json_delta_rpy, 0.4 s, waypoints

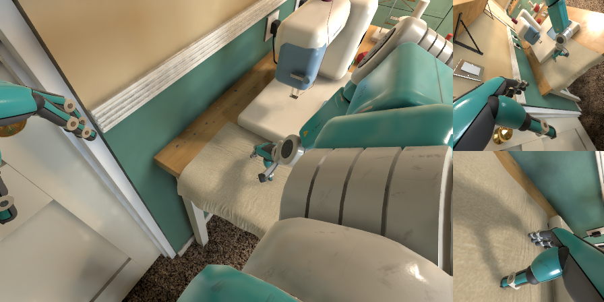R 195 -383 773, 2 -1 -100, 90 -43 2, 63, tips 11 -7 81, 13 70 82, 2 69 83, -9 70 81, -19 68 68. L 247 -69 1109, 0 0 -100, -26 97 0, 63, tips 10 8 81, 14 -69 82, 3 -70 83, -8 -70 80, -19 -69 68. Head -55 52. Camera 80 -65 1256, 35 -50 -79, -82 -57 0

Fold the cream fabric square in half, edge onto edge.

{"right": {"position": {"x": 0.3, "y": 0.6, "z": 17.1}, "rotation": {"roll": 0.1, "pitch": 0.0, "yaw": 0.4}, "grip": 0.99, "thumb": {"thumb_x": -0.9, "thumb_y": -0.3, "thumb_z": 0.0}, "index": {"index_x": 0.0, "index_y": 0.2, "index_z": 0.0}, "middle": {"middle_x": 0.9, "middle_y": 1.1, "middle_z": 0.0}, "ring": {"ring_x": 0.0, "ring_y": 0.2, "ring_z": 0.0}, "little": {"little_x": 0.3, "little_y": -0.1, "little_z": 0.3}}, "left": {"position": {"x": -0.1, "y": 1.4, "z": 0.1}, "rotation": {"roll": -0.1, "pitch": 0.0, "yaw": 0.0}}, "head": {"pan": -0.1, "tilt": -0.1}}
